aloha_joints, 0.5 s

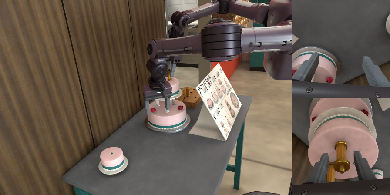R joints 108 40 -113 90 -64 13 97, 582 -175 286, 18 18 -97, -71 71 0, 44. L joints 99 39 -108 88 -63 10 81, 570 154 239, 13 -23 -97, 87 50 0, 77. Torso joints 836. Base. Camera 317 1022 696, 30 -86 -40, -95 -28 -10
[1.729, 0.688, -1.879, 1.539, -1.103, 0.174, 1.407, 0.70, 1.893, 0.698, -1.964, 1.567, -1.123, 0.220, 1.690, 0.40, 0.836, 0.000, 0.000, 0.000]

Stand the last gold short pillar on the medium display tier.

[1.728, 0.686, -1.879, 1.539, -1.102, 0.173, 1.408, 0.70, 1.993, 0.734, -1.956, 1.575, -1.201, 0.303, 1.629, 0.40, 0.837, 0.000, 0.000, 0.000]
